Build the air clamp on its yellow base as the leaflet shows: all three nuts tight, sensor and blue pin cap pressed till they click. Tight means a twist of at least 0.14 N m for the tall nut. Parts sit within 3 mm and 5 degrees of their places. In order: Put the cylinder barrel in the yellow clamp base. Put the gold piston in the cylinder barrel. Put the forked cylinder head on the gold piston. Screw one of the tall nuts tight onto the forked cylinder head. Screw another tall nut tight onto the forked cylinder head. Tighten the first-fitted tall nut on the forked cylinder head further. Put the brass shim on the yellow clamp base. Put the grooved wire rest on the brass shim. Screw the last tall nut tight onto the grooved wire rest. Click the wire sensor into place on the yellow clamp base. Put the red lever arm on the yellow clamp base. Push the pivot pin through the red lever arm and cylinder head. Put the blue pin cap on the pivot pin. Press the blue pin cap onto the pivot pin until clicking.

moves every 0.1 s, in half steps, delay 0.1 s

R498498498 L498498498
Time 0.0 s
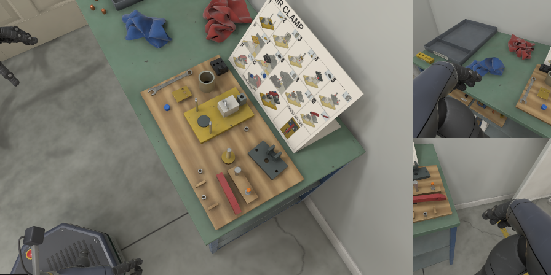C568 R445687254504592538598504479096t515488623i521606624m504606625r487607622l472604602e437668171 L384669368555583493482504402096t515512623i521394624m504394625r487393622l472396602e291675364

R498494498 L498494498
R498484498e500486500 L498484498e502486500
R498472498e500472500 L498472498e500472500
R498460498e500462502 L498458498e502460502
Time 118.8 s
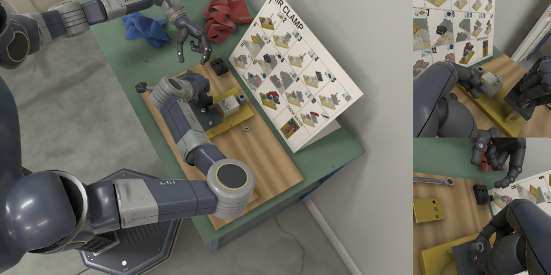C568 R486732374519598492539500592001t515536624i516558625m507544566r490541558l479540552e505662287 L483727406492547412400500509051t515486624i523421625m507420626r490460565l479461559e395694418

R502498500498600500500m500501498r500501499
R504498501498600500500e449526582
R504498499498598498500
R500498498498576498500t502515495i502488495r499501499
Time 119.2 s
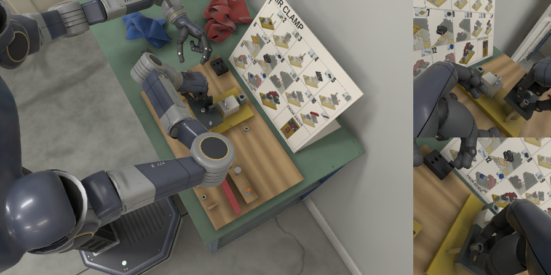C568 R486732374508598481591500540002t515535624i516557625m507545563r490542556l478541551e495670305 L483727406492546412400500509051t515486624i523421625m507420626r490460565l479461559e395694418

R500498498500536500500
R499498496500508500500
R499498496e499492504
hold
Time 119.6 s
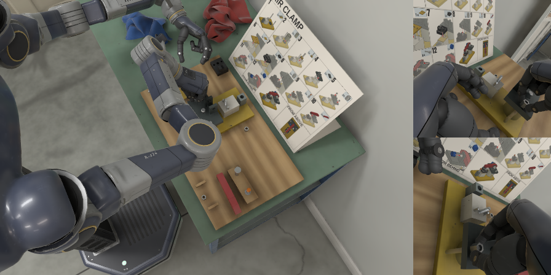C568 R486732374502598479600500507002t515535624i516558625m507545563r490542556l478541551e490673311 L483727406492546412400500509051t515486624i523421625m507420626r490460565l479461559e395694418

hold
R500498498500498500500t501508498i501494498
R500498498500490500500t500499500i500499500
R498498498500456500500t500498500i500501500
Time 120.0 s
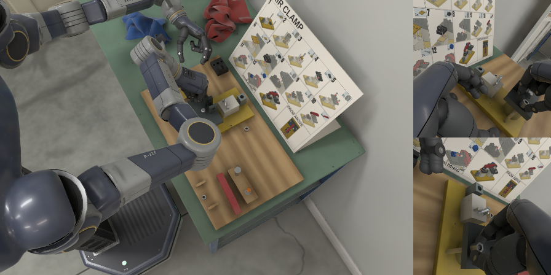C568 R486732374502598478600500508002t515535624i516558625m507545563r490542556l478541551e490672312 L483727406492546412400500509051t515486624i523421625m507420626r490460565l479461559e395693418

R497498496502420500500t500497500i500503500e545482445
R497498494502404500500
R495500493500402500500e549472422
R495500493500402500500
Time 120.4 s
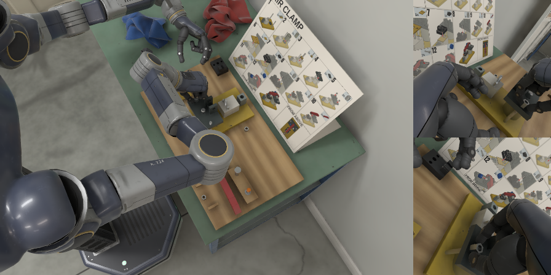C568 R486732374512598482583499556007t516531624i516561625m507545563r490542556l478541551e498669301 L483727406492546412400500509051t515486624i523421625m507420626r490460565l479461559e395694418

R495500493500402502500m500500501r500500501e539458416
R497498494500402502500l500500501
R497498494500406502500e523440445
R499498494502428502500
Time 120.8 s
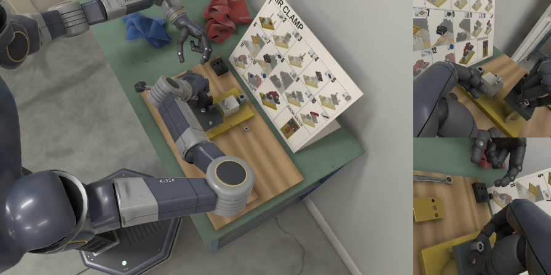C568 R486732374522597494523501597007t516531624i516562625m507545564r490542557l478541551e506660284 L483727406492547412400500509051t515486624i523421625m507420626r490460565l479461559e395693418

R501498496502450502500
R498498498502458502500e503442504
R499498496502462502500i500498499
R501498496500464500500
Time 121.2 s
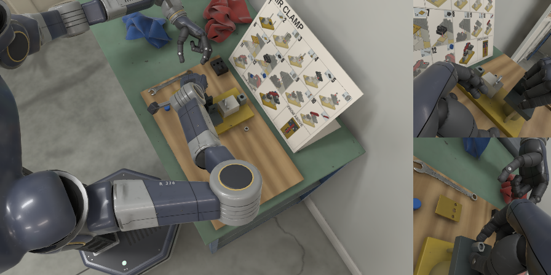C568 R486732374521598504477500597008t516531624i516562625m507545564r490542557l478541552e508647281 L483727406492547412400500509051t515486624i523421625m507420626r490460565l479461559e395693418

R502498498500464500500e500494500 Le504498503
R500498498500464500500e506548471
R499498496502464500500i499499500e503584460
R499498494502464500500e498584467
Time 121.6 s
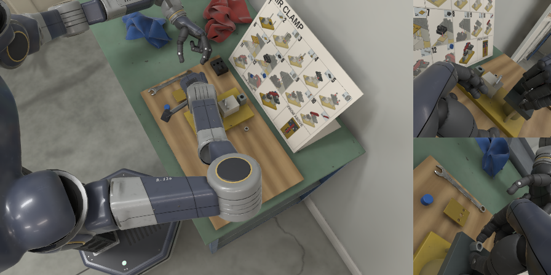C568 R486732374519598510452500588007t516531624i516561625m507545564r490542557l478541552e508646280 L483727406492546412400500509051t515486624i523421625m507420626r490460565l479461559e395694419

R499500494500464500500i500501500m500499501r500499501e492574483
R497500496500470500500m500500502l500499501
R498498498500486500500m500500502r500499501
Rm500500501r500500501
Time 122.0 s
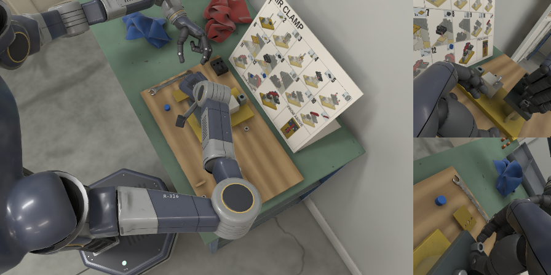C568 R486732373515598515431500573007t516531624i515562625m507545565r490542558l478541552e507660275 L483727406492547412400500509051t515486624i523421625m507420626r490460565l479461559e395694418

Rm500499503r500500502l501499502
Rt500499500i500501501m499499505r500498503l501499503
Rt500504500i500498501m499499508r500499507l501499506
R498500498500502500500
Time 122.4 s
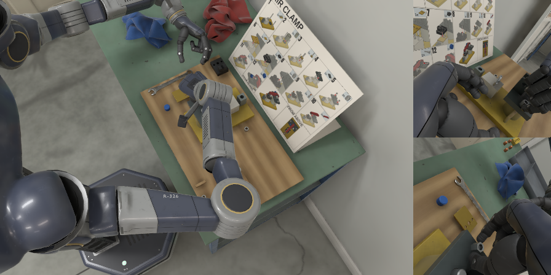C568 R486732373515598515430500572007t515531624i516563625m507544568r490541560l478540554e507661275 L483727406492547412400500509051t515486624i523421625m507420626r490460565l479461559e395694418

R498498498500504500500i500495500
R498498498t499503500i500494500r500500502
R500500498500510500500t499503500i500499499
R500500498500524500500t499500500i501497499e504472503
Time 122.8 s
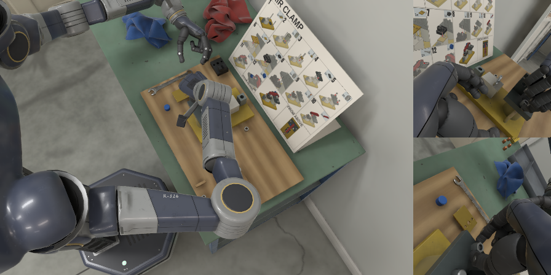C568 R486732374515598515432500573003t515535624i515560626m506543574r490540566l478539559e507660275 L483727406492547412400500509051t515486624i523421625m507420626r490460565l479461559e395693418

R500498498500536498500t501506498i502492497m500500499r500500499
R498500500500540498500t502511496i503485495m500500497r500500497l501500497e505436523
R498500500500540500500t502514495i503482494e502430534
R498498498500538500500i502483494m500500497r500500497
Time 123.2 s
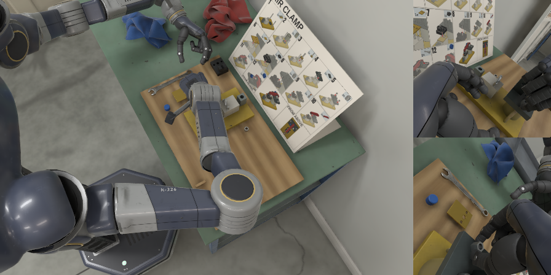C568 R486732374519598510451500587001t515536624i517559626m506544573r490540565l479539559e508650278 L483727406492546412400500509051t515486624i523421625m507420626r490460565l479461559e395693418

R496498497500538500500i501484494m500500497r500500497l501500498
R496500497500540502500m500500497l501500498
R498498498502540500500t502514495m500500497r500500497l500500498
R500498498502540498500m500500497r500500497l500500498
